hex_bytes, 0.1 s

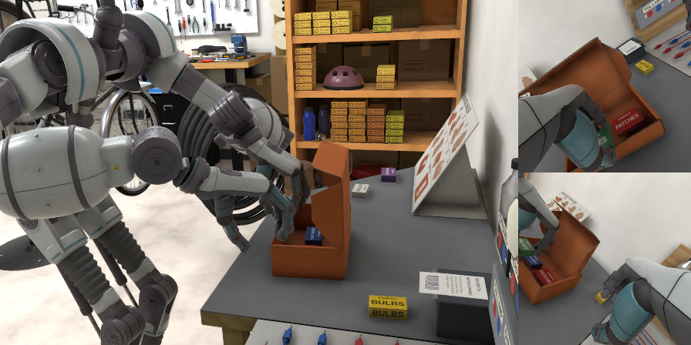R -21 416 861, 25 97 6, 94 -26 20, 50, tips 21 23 153, 29 93 155, 6 93 154. L 26 471 1118, 0 100 1, -98 -1 21, 33, tips 21 -28 153, 30 -80 156, 5 -81 155. Base. Camera 591, -2 32 95, 100 6 0

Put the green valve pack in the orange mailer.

80080080080080080094A8008008008008008008008008008B9741846800800800D9C800800800800800800800800800800800800
